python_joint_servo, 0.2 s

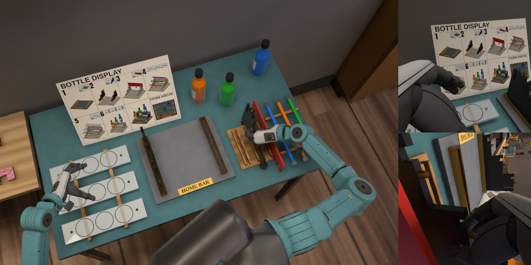R joints 11 63 -21 91 108 -40 -118, 486 -381 87, 64 -3 -76, 4 100 -1, 5, tips 17 40 122, 22 60 123, 5 59 122. L joints 15 55 -3 116 75 -60 36, 474 264 241, 0 -64 -77, -100 1 0, 96, tips 15 12 123, 21 -106 124, 4 -106 125. Torso joints 314. Base. Camera 32 51 1493, 35 -15 -93, -37 -93 1
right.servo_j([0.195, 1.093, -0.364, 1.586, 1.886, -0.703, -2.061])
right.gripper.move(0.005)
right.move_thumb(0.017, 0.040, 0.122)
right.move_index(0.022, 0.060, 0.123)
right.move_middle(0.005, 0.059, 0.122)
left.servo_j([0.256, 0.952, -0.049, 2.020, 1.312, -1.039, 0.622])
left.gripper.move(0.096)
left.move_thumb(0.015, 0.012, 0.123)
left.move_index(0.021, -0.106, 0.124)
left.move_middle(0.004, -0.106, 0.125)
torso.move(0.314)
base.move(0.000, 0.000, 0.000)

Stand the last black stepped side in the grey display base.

right.servo_j([0.193, 1.102, -0.361, 1.597, 1.888, -0.702, -2.050])
right.gripper.move(0.000)
right.move_thumb(0.018, 0.055, 0.115)
right.move_index(0.021, 0.052, 0.120)
right.move_middle(0.005, 0.052, 0.118)
